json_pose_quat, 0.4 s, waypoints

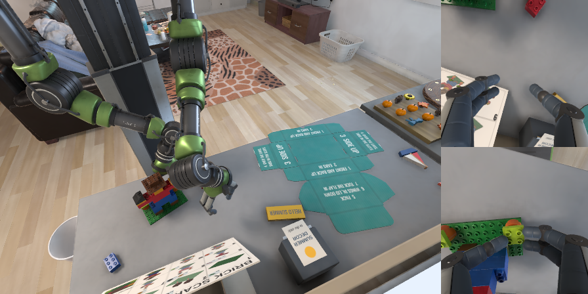R 268 -40 36, 8 2 -100, -8 100 2, 21, tips 0 -18 129, 12 20 131, -12 20 131. L 482 51 122, 0 0 -100, -8 100 0, 49, tips 0 34 145, 12 -32 147, -12 -33 147. Base. Camera 783 -97 735, -60 33 -73, 54 84 -6
{"right": {"position": [0.268, -0.040, 0.036], "rotation": [0.043, -0.038, 0.998, 0.010], "gripper": 0.021, "thumb": [0.000, -0.018, 0.129], "index": [0.012, 0.020, 0.131], "middle": [-0.012, 0.020, 0.131]}, "left": {"position": [0.482, 0.051, 0.122], "rotation": [0.000, 0.038, -0.999, 0.002], "gripper": 0.049, "thumb": [0.000, 0.034, 0.145], "index": [0.012, -0.032, 0.147], "middle": [-0.012, -0.033, 0.147]}, "base": [0.000, 0.000, 0.000]}

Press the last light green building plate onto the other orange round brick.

{"right": {"position": [0.268, -0.041, 0.028], "rotation": [0.044, -0.035, 0.998, 0.016], "gripper": 0.005, "thumb": [0.000, -0.002, 0.118], "index": [0.012, 0.006, 0.123], "middle": [-0.012, 0.007, 0.125]}, "left": {"gripper": 0.050, "thumb": [0.000, 0.033, 0.145], "index": [0.012, -0.033, 0.147], "middle": [-0.012, -0.033, 0.146]}}
